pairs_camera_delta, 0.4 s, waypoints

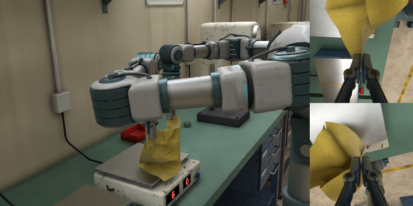R 58 45 1155, 1 97 24, 76 -16 63, 3. L -12 95 998, 4 96 29, 84 13 -53, 3. Base. Camera 622, -4 -96 -27

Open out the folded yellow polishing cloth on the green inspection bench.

R: position x=+93 y=-2 z=-50 rotation rx=+2.4 ry=+28.0 rz=+5.4 grip=-2 | L: position x=+59 y=-1 z=-70 rotation rx=-0.4 ry=-0.4 rz=-0.6 grip=-3
